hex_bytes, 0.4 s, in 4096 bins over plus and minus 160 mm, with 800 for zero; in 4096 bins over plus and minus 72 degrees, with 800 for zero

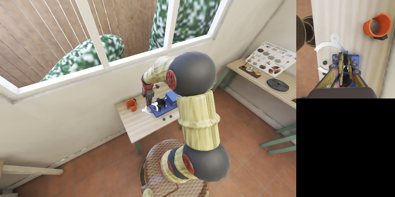R 2 726 493, 1 100 1, -54 -1 84, 11. Camera 922, 0 80 60, 100 0 0

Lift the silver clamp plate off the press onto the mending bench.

9FA79AB9E7FE802825FFE
